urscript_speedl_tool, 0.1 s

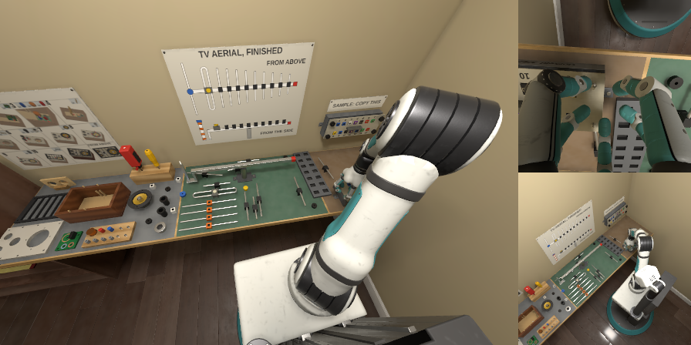R 399 669 454, 0 100 0, -76 0 66, 51, tips 0 -40 146, 29 -10 147, 17 24 147, -19 26 147, -27 -9 147. Base. Camera 758, 0 77 64, 100 0 0

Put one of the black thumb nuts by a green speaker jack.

speedl(in_tool([0.070, 0.045, 0.013, 0.01, -0.01, -0.44]), a=5)
rq_move(192)
set_thumb([0.000, 0.036, 0.002])
set_index([0.000, 0.000, 0.000])
set_middle([-0.010, -0.015, 0.004])
set_ring([0.000, 0.000, 0.000])
set_little([0.026, 0.008, 0.005])
set_base([0.000, 0.000, 0.00])
